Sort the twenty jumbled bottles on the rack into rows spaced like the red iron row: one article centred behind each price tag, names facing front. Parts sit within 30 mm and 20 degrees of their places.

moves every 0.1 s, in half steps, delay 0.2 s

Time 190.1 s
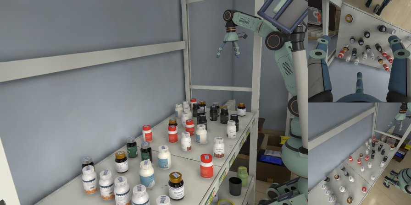C516 R627535629500600500431500427142t500418647i571541647m429541647e672514568

hold
R500502500
Re503488494
Re508476489
Re508466486
Re509462484
R500502500e511456483
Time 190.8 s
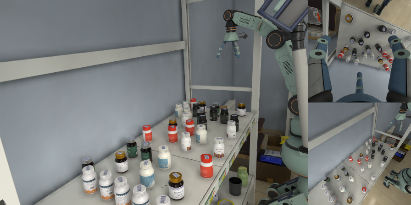C516 R627535629500600500431500427142t500418647i571541647m429541647e673510566

Re511452483
Re510450485
R500500500e510450485
Re508454489
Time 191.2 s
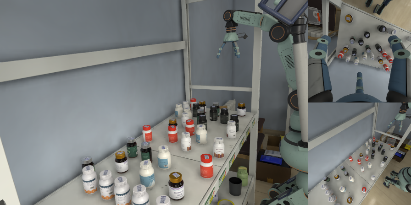C516 R627535629500600500431500427142t500418647i571541647m429541647e676500563

R500500500e507460492
R500498500e505468493
Re503478496
hold
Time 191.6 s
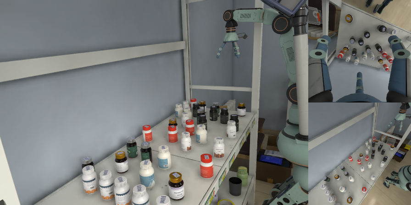C516 R626535629500600500431500427142t500418647i571541647m429541647e677491561

hold
hold
hold
R500498500
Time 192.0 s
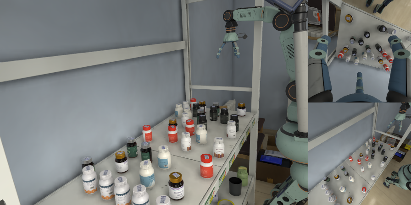C516 R627535629500600500431500427142t500418647i571541647m429541647e677490560

hold
E490500
E466501
E432501
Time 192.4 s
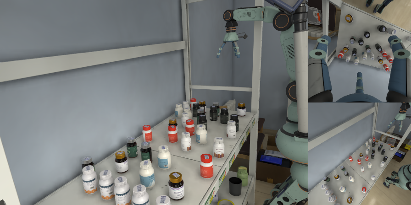C516 R627535629500600500431500427142t500418647i571541647m429541647e677490560

E401502
E380502
E377502
E390502
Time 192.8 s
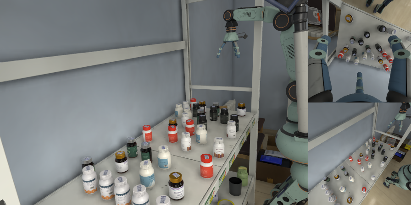C516 R627535629500600500431500427142t500418647i571541647m429541647e677490560

E419502
hold
hold
hold
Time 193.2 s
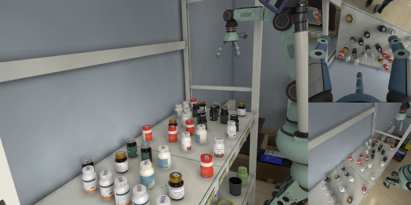C516 R627535629500600500431500427142t500418647i571541647m429541647e677490560

hold
hold
hold
hold
hold
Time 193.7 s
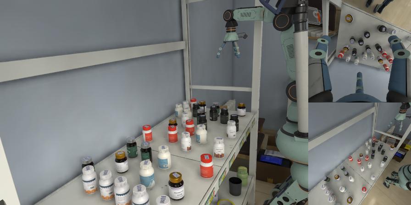C516 R627535629500600500431500427142t500418647i571541647m429541647e677490560

B501502502
B502506505
B502509508
B503512511
B504515514
B505518517
